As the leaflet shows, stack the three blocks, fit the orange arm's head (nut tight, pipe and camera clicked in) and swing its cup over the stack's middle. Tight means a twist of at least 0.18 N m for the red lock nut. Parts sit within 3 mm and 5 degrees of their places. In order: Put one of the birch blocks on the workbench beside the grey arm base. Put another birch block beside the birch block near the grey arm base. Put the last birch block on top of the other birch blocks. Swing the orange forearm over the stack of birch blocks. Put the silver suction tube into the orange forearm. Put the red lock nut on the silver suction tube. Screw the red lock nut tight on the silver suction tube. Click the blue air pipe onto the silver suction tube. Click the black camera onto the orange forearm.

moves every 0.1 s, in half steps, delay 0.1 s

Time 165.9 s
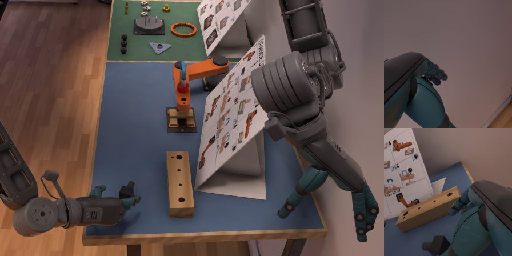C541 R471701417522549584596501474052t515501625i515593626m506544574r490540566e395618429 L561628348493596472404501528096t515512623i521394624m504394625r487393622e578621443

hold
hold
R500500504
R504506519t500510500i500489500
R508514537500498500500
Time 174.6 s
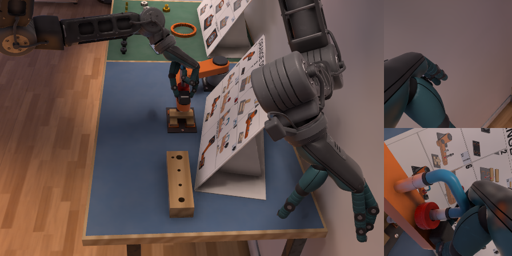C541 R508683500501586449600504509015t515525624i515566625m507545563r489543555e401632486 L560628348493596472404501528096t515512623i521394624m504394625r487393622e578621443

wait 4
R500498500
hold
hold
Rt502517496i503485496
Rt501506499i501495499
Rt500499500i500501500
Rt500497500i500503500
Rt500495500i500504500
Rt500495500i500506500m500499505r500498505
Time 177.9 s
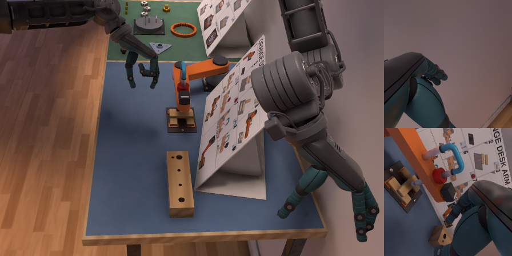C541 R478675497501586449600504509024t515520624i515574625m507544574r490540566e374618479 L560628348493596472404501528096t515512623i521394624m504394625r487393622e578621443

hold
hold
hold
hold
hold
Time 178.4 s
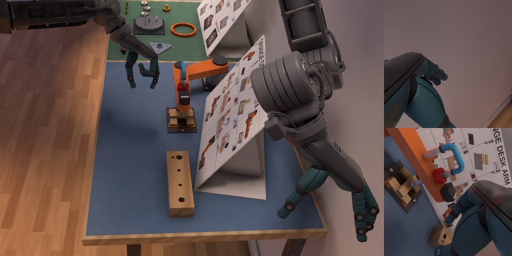C541 R478675497501586449600504509024t515520624i515574625m507544574r490540566e374618479 L560628348493596472404501528096t515512623i521394624m504394625r487393622e578621443

done
